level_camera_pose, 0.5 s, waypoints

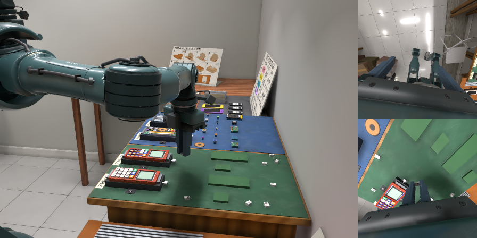R 13 370 763, 1 100 0, 69 0 -72, 12. L -560 159 1051, 0 100 0, 88 0 -47, 110. Base. Camera 428, 0 34 94, 100 0 0
R503592441501600500569500428012 L360540513500600500588500453110 B500500500

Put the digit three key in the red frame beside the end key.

R490592444500600500599500515010
